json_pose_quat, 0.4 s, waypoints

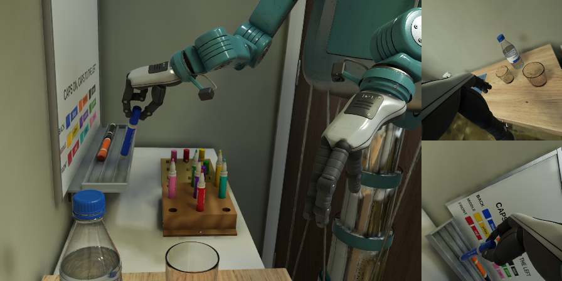R 498 -286 259, 6 -48 -87, 85 -43 30, 6, tips 14 31 124, 19 58 126, 6 45 62. L 458 201 256, 0 0 -100, -98 -20 0, 96, tips 15 12 123, 21 -106 124, 4 -106 125. Base. Camera 871 463 466, -59 -75 -30, -80 60 6
{"right": {"position": [0.498, -0.286, 0.259], "rotation": [0.232, 0.839, 0.482, -0.098], "gripper": 0.006, "thumb": [0.014, 0.031, 0.124], "index": [0.019, 0.058, 0.126], "middle": [0.006, 0.045, 0.062]}, "left": {"position": [0.458, 0.201, 0.256], "rotation": [0.001, -0.774, 0.633, 0.000], "gripper": 0.096, "thumb": [0.015, 0.012, 0.123], "index": [0.021, -0.106, 0.124], "middle": [0.004, -0.106, 0.125]}, "base": [0.000, 0.000, 0.000]}

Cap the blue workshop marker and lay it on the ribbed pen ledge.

{"right": {"position": [0.534, -0.316, 0.246], "rotation": [0.284, 0.843, 0.442, -0.116], "gripper": 0.000, "thumb": [0.017, 0.052, 0.117], "index": [0.020, 0.036, 0.116]}, "left": {"position": [0.458, 0.201, 0.255]}}
